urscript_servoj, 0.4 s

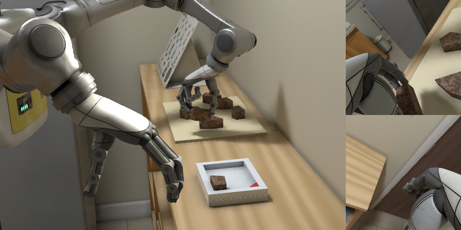R joints 13 136 -34 135 80 -18 52, 473 -480 1090, 0 0 -100, 100 0 0, 104, tips 9 -10 133, 25 112 135, 7 113 135, -11 113 131. L joints 91 70 -110 91 -66 97 13, 488 369 946, 0 0 -100, 96 -29 0, 57, tips 13 -14 134, 26 -87 136, 7 -87 135, -11 -47 60. Torso joints 710. Base. Camera 654 -1204 1427, -15 94 -30, 99 14 -6
servoj([0.2249, 2.3792, -0.5887, 2.3576, 1.3966, -0.3217, 0.9134]) # right
rq_move(0) # right
set_thumb([0.009, -0.010, 0.133]) # right
set_index([0.025, 0.112, 0.135]) # right
set_middle([0.007, 0.113, 0.135]) # right
set_ring([-0.011, 0.113, 0.131]) # right
servoj([1.5872, 1.2155, -1.9188, 1.5875, -1.1441, 1.6861, 0.2298]) # left
rq_move(115) # left
set_thumb([0.013, -0.014, 0.134]) # left
set_index([0.026, -0.087, 0.136]) # left
set_middle([0.007, -0.087, 0.135]) # left
set_ring([-0.011, -0.047, 0.060]) # left
set_torso([0.710])
set_base([0.000, 0.000, 0.0000])

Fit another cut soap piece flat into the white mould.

servoj([0.2263, 2.3852, -0.5890, 2.3581, 1.4086, -0.3172, 0.9046]) # right
servoj([1.6552, 0.9314, -1.8861, 1.5618, -1.1830, 1.7080, 0.1519]) # left
rq_move(151) # left
set_thumb([0.014, -0.032, 0.132]) # left
set_index([0.025, -0.079, 0.135]) # left
set_middle([0.007, -0.077, 0.134]) # left
set_ring([-0.011, -0.046, 0.061]) # left
set_torso([0.708])
set_base([0.000, 0.000, -0.0004])
